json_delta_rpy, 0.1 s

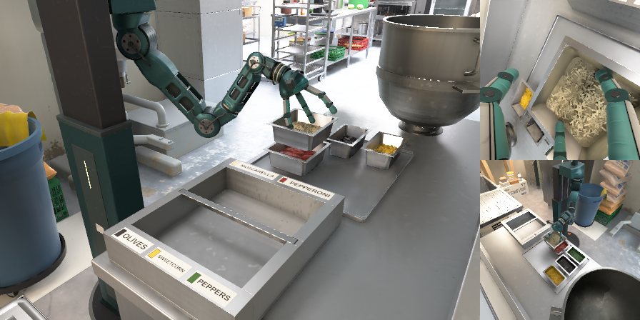R 285 -520 1039, 1 -58 -81, 0 81 -58, 135, tips 0 -81 152, 64 37 158, -63 37 156. Base. Camera -674 -988 1446, 70 54 -46, 61 -79 -1

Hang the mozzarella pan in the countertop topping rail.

{"arm": {"position": {"x": -1.2, "y": 8.3, "z": -0.5}, "grip": 1.00}}
